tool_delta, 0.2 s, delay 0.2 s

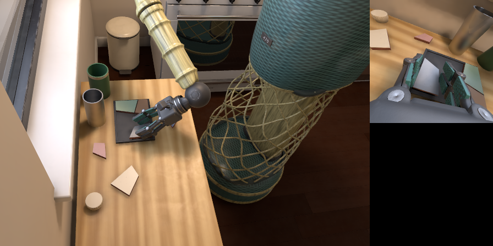R -44 877 640, -78 59 -21, -26 0 97, 51. Camera 925, 10 79 60, 99 -12 0

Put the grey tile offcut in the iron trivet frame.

R494498501500500500489
